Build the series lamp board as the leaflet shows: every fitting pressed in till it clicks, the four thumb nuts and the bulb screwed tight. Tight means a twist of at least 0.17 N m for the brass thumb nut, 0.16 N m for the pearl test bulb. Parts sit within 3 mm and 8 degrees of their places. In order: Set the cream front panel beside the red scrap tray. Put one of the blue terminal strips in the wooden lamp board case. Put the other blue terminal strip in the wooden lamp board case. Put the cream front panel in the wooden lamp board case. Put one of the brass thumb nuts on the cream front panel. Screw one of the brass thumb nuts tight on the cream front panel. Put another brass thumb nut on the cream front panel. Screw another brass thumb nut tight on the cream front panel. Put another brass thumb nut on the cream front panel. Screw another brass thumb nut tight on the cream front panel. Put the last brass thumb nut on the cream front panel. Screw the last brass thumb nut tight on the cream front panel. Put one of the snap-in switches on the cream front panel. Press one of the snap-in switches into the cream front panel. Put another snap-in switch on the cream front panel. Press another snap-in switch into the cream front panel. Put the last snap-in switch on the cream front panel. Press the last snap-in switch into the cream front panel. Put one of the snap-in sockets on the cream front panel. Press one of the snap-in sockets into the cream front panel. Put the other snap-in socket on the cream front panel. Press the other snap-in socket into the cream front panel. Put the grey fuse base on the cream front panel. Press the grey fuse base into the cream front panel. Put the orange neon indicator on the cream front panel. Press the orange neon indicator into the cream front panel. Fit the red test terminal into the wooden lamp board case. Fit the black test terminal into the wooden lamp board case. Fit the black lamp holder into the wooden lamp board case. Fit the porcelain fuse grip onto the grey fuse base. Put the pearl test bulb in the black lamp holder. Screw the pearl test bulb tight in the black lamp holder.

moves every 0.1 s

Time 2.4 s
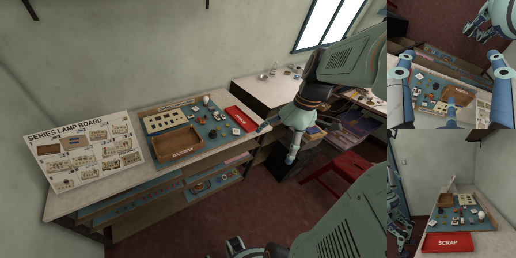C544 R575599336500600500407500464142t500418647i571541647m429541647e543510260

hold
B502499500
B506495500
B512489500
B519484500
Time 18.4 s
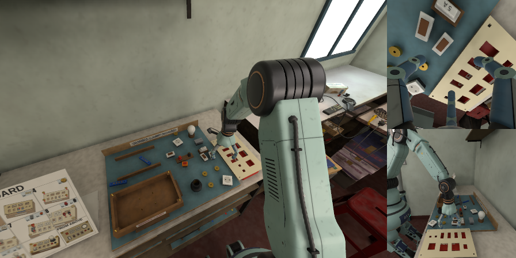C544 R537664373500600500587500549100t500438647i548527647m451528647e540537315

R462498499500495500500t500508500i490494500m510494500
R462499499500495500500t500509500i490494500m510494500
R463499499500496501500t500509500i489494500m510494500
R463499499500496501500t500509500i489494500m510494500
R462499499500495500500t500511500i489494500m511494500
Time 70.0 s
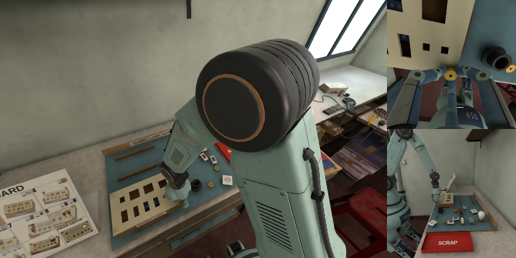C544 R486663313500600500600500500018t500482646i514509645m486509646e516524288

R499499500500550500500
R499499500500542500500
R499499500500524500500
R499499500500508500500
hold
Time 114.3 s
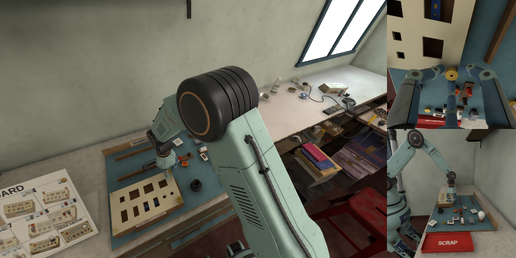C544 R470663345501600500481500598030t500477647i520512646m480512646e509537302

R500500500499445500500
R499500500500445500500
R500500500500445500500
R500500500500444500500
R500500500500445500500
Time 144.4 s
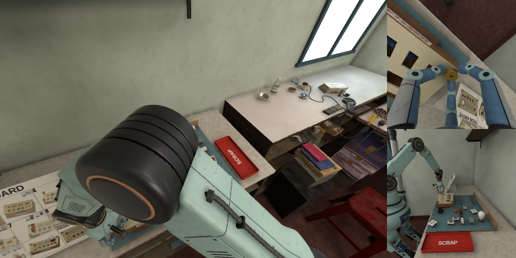C544 R428663285500600500426500433029t500477646i520512646m480511646e486538276

R500500500500446500500
R500500500500446500500
R500499500500446500500
R500499500500446500500
R500500499500446500500
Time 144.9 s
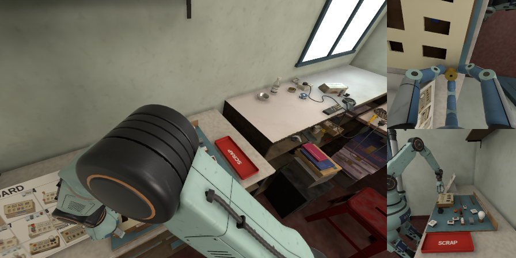C544 R428663285500600500518500402030t500477646i520511646m480511646e486538276

R500500499500446500500
R500500500500452500500
R500500500500460500500
R501500500500476500500
hold
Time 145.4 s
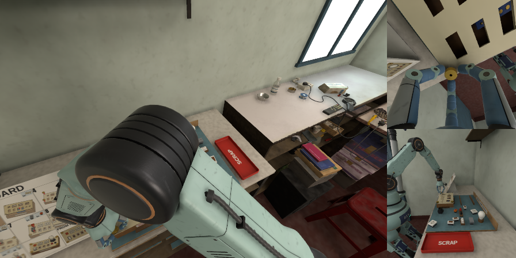C544 R428663285500600500583500444030t500477646i520511646m480511646e486538276

R500500500
hold
Rt500504500i496498500m504498500
hold
R500500500500501500500t500504500i496498500m504498500
R500500500500503500500t500499500i496498500m504498500
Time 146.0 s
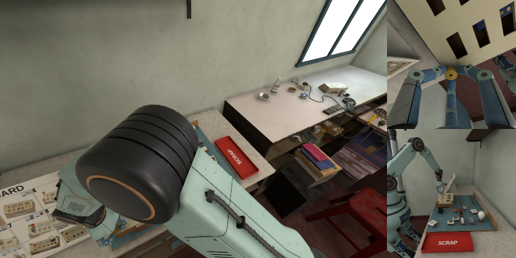C544 R428663285500600500583500444023t500480647i517510646m484510646e486538276

R500500500500506500500t500503499i497498498m503498498
R500500500500517500500t500506497i493496496m507496496
R500501500500531500500t500509496i491495495m509494495
R500500501500544500500m509494495
R500500501500552500500t500509497i490495495m510493495
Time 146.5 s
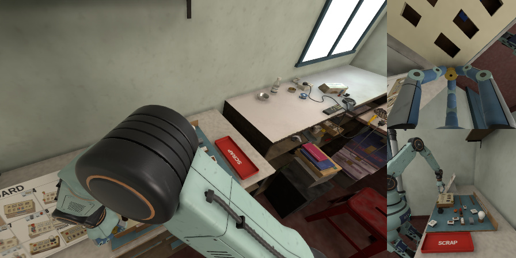C544 R428663285500600500550500413020t500481646i515508645m485509646e486538276

R500500501500555500500t500510496i489494494m511492494
R501500501500555500500t500510495i488492493m513491492
R501500500500555500500t500511495i487492493m514491492
R501500500500556499500
R501500500500555499500
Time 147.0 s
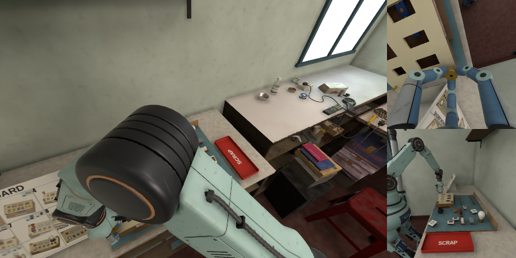C544 R428663285500600500450500413019t500482645i514509645m485509646e486538276

R501500500500556500500
R501500500500555500500
R501500500500555500500
R501500500500556500500
R501500500500555500500
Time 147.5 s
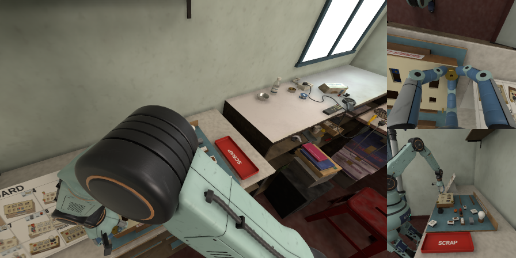C544 R428663286500600500400500501019t500482645i514509645m485509646e486538276

R501500500500556500500
R501500500500556500500
R501500500500556500500
R501500500500555500500
R500500500500555500500
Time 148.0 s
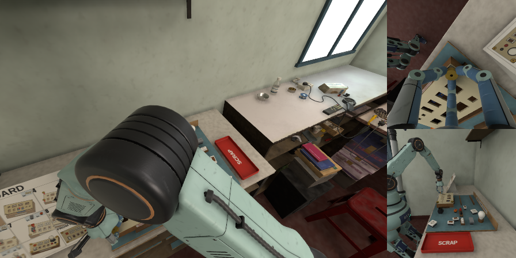C544 R428663286500600500451500587018t500482645i515509646m486509646e486538276

R500500500500556500500
R500500500500555500500
R500500500500556500500
R500500500500556500500
R500500500500555500500
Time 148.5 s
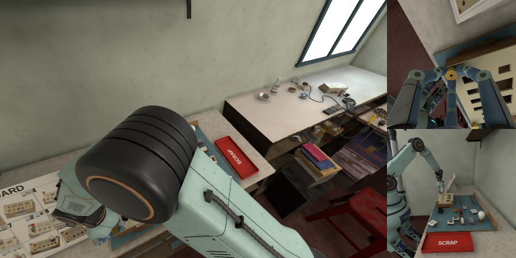C544 R428663286501600500552500585019t500482646i515509646m486509646e486538276

R500500500501556500500
R500500500501555500500
R500500500500549501500
R500500501500542501500
R500500501500525500500
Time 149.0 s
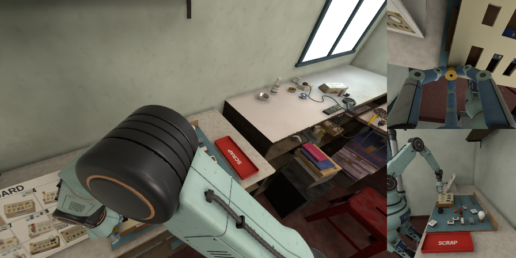C544 R428663286500600500600500507019t500482646i514509645m485509646e486538276

hold
R500500501500501500500
hold
Rt500508496i490494494m511494494
Rt500503499i497498498m504498498
R500500500500498500500t500499500i501501500m499500500
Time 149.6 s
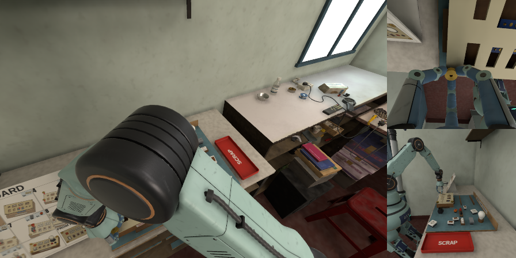C544 R428663286500600500600500499019t500481646i515509645m485509646e486538276

R500500500500497500500t500497500i503502500m497501500
R500500500500494500500
R500500500500482500500
R500500500500469500500i502501500m499501500
R500500500500457500500i502501501m498501501
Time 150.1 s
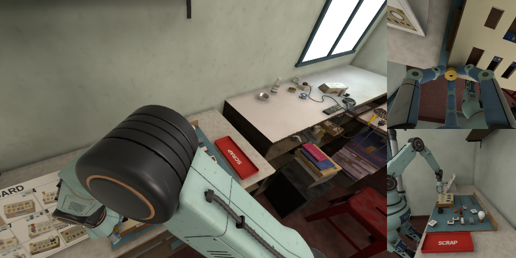C544 R428663285500600500596500527026t500478646i518511645m482510646e486538276

R500500500500448500500t500499501i502501501m498501501
R500500500500445500500m498501501
R500500500500445500500m499501500
R500500500500445500500t500499500i501500500
R500500500500444500500
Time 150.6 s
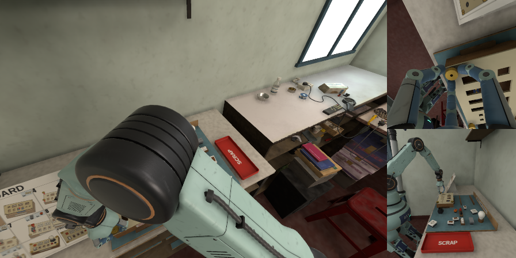C544 R428663285500600500528500596029t500477647i519512646m480511647e486538276

R500500500500444500500
R500500500500445500500
R500500500500444500500
R500500500500445500500
R500500500500445500500
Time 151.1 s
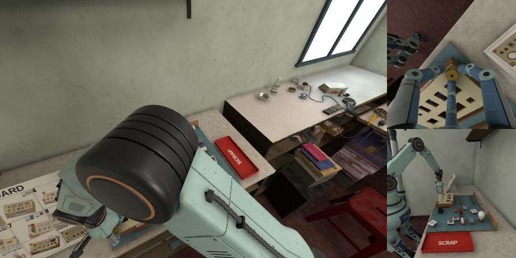C544 R428663285500600500430500571030t500477647i520511646m480511646e486538276

R500500500500444500500
R500500500500445499500
R500500500500444499500
R500500500500445500500
R500500500500444500500
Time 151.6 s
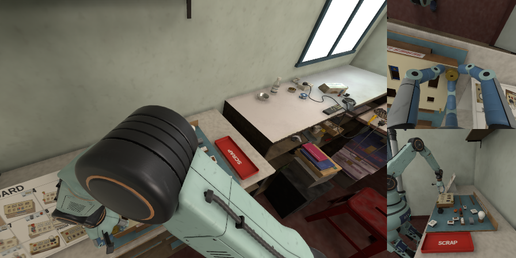C544 R428663285500600500403500474030t500477647i520511646m480512646e486538276

R500500500500445500500
R500500500500444500500
R500500500500444500500
R500500500500445500500
R500500500500444500500
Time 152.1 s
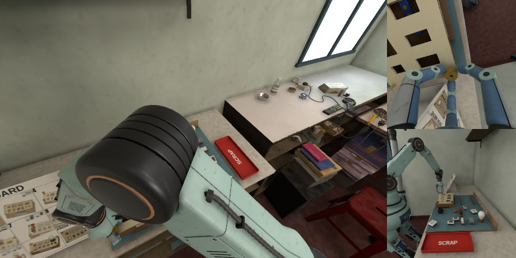C544 R428663285500600500475500403030t500477647i520511646m480512646e486538276

R500500500500445500500
R500500499500445500500
R500500499500446500500
R501500500500451500500
R500500500500458500500
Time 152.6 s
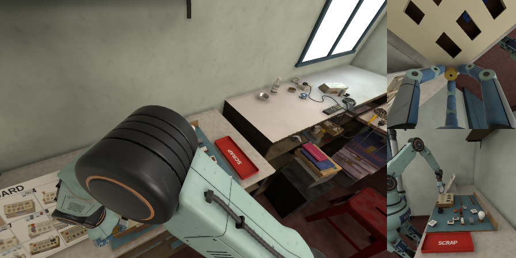C544 R428663285500600500569500428030t500477647i520511646m480511646e486538276

R500500500500476500500
R500500500500492500500
hold
hold
Rt500505500i496498500m504498500
R500500500500501500500
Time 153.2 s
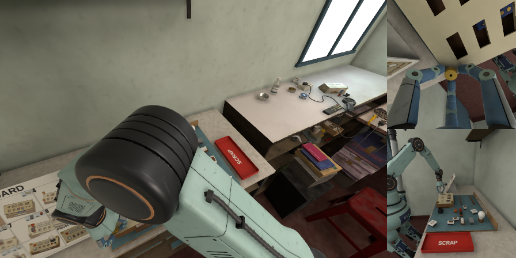C544 R428663285500600500583500444029t500478647i519511646m481511646e486538276

R500500500500502500500t500505500m504498500
R500500500500506500500t500501500i496498500m504498500
R500500500500518500500t500503499i497498499m503498499
R500500500500531500500t500507497i492496496m508495496
R500500501500543500500t500512494i488493493m512492492
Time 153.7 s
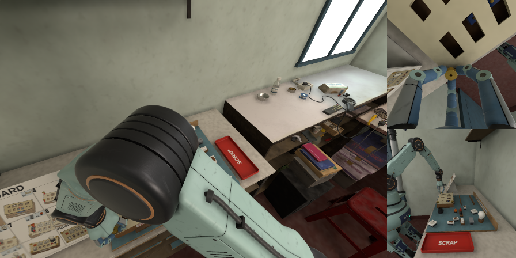C544 R428663285500600500565500424020t500481647i515509646m485510647e486538276

R500500501500552500500t500513494i487493493m513491492
R501499501500556500500i487492492m514490491
R501499501500555500500
R500499501500555500500
R500499501500556500500i488491493
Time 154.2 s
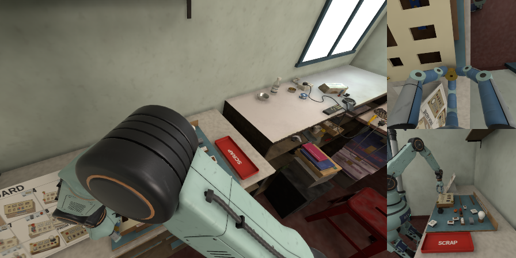C544 R428663286500600500469500405018t500483646i514509645m485510646e486538276

R501499501500555500500
R501499501500556500500
R501499501500556500500
R501499500500555500500
R501499500500555500500m513488492
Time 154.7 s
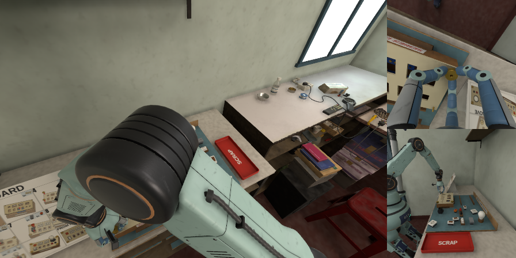C544 R428663286500600500402500480018t500483646i514509646m486510646e486538276

R501499501500556500500
R501499500500555500500
R501499500500555500500
R501499500500555500500
R501499500500556500500
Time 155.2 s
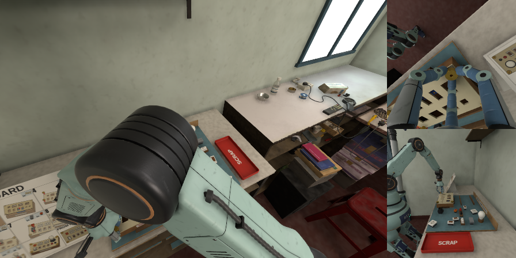C544 R428663286500600500434500575018t500483646i514509646m486510646e486538276

R501499500500556500500
R501499500500556500500
R501499500500555501500
R500499500500555501500
R500499500500556500500
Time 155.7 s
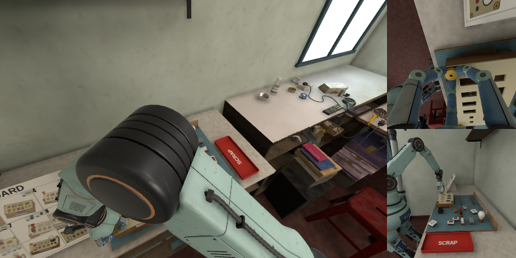C544 R428663286500600500533500594018t500482646i515508646m486509646e486538276

R500499500500556500500
R500499500500556500500
R500499500500555500500
R500499500500550500500
R500499500500542500500
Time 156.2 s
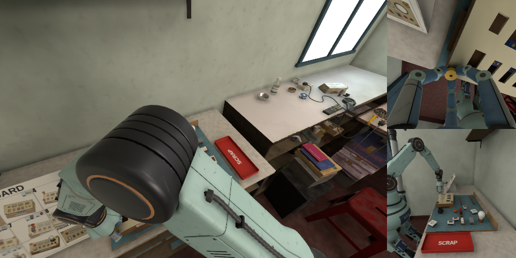C544 R428663286500600500598500521018t500482646i514508645m486509646e486538276

R500499500500525500500m512489492
hold
Rt500508496i493494496m507491495
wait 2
Rt500509496m508492495
R499499500
hold
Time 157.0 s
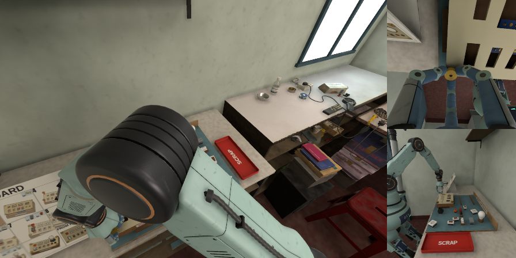C544 R428663286500600500600500500019t500481646i514508646m484508646e486538276

R499498500
Rt500510496i492493495m510492494
Rt500512495i490492494m512491493
Rt500513494i488491493m513490492
Rt500506497i494495496m507494496
Rt500499500i500499500m500499500
R500499500500498500500t500497500i502501500m498501500
R500499500500497500500t500496500i503502500m497501500
R500499500500489500500
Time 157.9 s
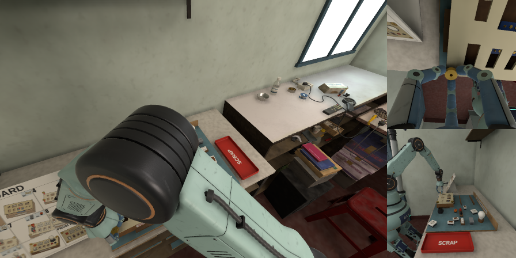C544 R428663286500600500600500504025t500478646i517510646m482510646e486538276

R500500500500475500500
R500500500500462500500i502501500m498501500
R500500500500452500500
R500500500500447500500i502501501m499501500
R500501500500445500500m499501500
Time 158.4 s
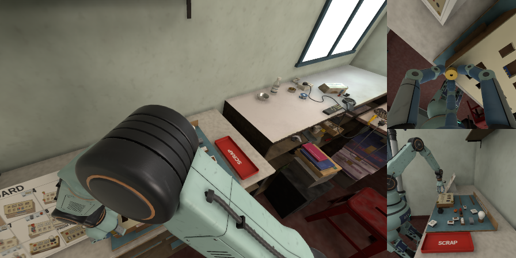C544 R428663286500600500565500576029t500477646i519512646m480511646e486538276

R500501500500444500500
R501500500500445500500i501500500
R501500500500445500500t500499500
R500500500500444500500
R500500500500444500500
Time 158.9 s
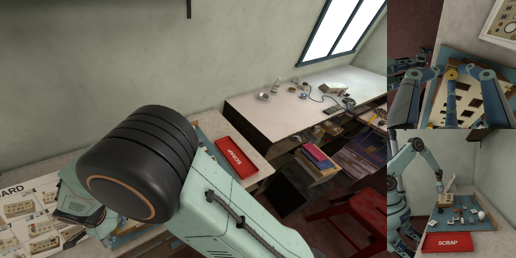C544 R428663286500600500466500594031t500476646i520512646m480511646e486538276

R500500500500444500500
R500500500500444500500
R500500500500444500500
R500500500500444500500
R499500500500445500500
